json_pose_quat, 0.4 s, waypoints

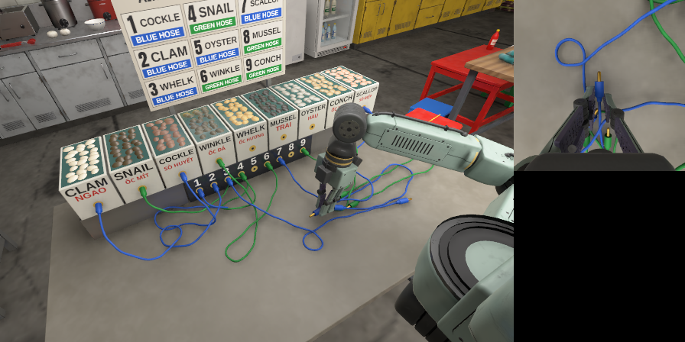R 574 -90 40, -1 17 -99, 100 7 0, 14. Base. Camera 213 266 608, 68 -31 -67, -47 -88 -6
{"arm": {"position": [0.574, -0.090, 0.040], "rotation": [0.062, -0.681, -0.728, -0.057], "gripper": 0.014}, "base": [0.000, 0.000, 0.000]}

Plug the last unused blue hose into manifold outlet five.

{"arm": {"position": [0.574, -0.090, 0.068], "rotation": [0.062, -0.680, -0.728, -0.057], "gripper": 0.000}}
